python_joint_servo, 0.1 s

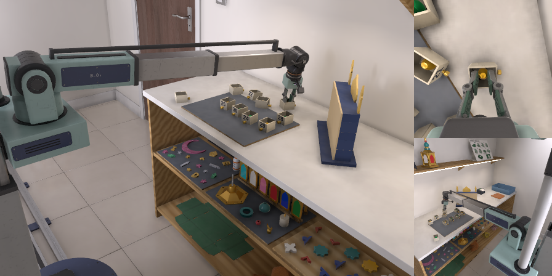R joints 7 84 286 291 12 -81 -77, 1092 -90 37, 8 19 -98, 93 -37 0, 19. Torso joints 692. Base. Camera -218 -1245 801, 52 70 -49, 81 -59 1
arm.servo_j([0.130, 1.472, 0.286, 0.291, 0.207, -1.418, -1.345])
arm.gripper.move(0.019)
torso.move(0.692)
base.move(0.000, 0.000, 0.000)

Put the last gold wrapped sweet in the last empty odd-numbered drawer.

arm.servo_j([0.130, 1.480, 0.286, 0.290, 0.206, -1.427, -1.343])
